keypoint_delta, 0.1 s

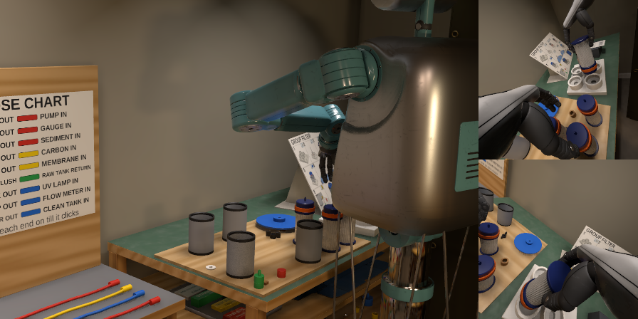R 440 413 1997, -5 99 -16, -78 6 62, 46, tips 16 16 124, 24 77 126, 7 77 125. L 294 435 1786, 18 98 -2, 21 -6 -98, 77, tips 15 -1 124, 24 -93 126, 6 -93 125. Base. Camera 658, 1 21 98, 100 -3 0

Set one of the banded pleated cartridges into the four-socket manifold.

R498535485501507543519501518t502518497i499490499m500491498 L521539497456508498473499510t500500500i500500500m500500500 B500500500
